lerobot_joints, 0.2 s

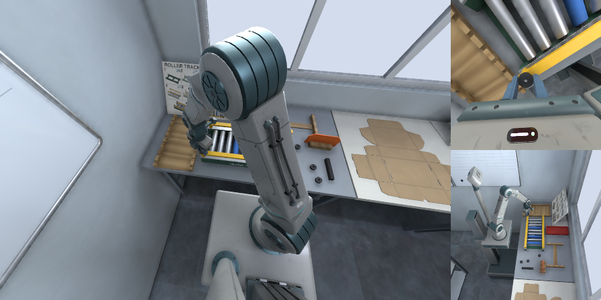R joints -52 28 -5 119 5 33 74, 351 322 108, 0 0 -100, -51 -86 0, 30. Torso joints 554. Base. Camera -9 160 731, 52 7 -85, 14 -99 0
{"j1.pos": -52.3, "j2.pos": 28.0, "j3.pos": -5.3, "j4.pos": 118.8, "j5.pos": 4.6, "j6.pos": 33.5, "j7.pos": 74.2, "grip.pos": 28, "t1.pos": 554.3, "forward.pos": 0.0, "left.pos": 0.0, "turn_left.pos": 0.0}

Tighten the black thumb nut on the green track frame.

{"j1.pos": -52.1, "j2.pos": 28.0, "j3.pos": -5.2, "j4.pos": 118.8, "j5.pos": 4.4, "j6.pos": 33.5, "j7.pos": 73.7, "grip.pos": 0, "t1.pos": 554.3, "forward.pos": 0.0, "left.pos": 0.0, "turn_left.pos": 0.0}
